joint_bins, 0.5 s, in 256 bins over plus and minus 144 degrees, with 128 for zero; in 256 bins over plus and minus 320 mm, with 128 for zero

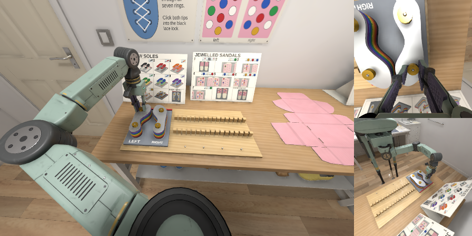R joints -71 101 77 92 79 103 165, 707 220 95, 0 0 -100, 14 99 0, 25. Torso joints 584. Base. Head 3 45. Camera 237 4 496, 71 4 -71, 5 -100 0

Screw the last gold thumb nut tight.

128 129 129 128 127 127 106 85 128 128 128 128 128 128
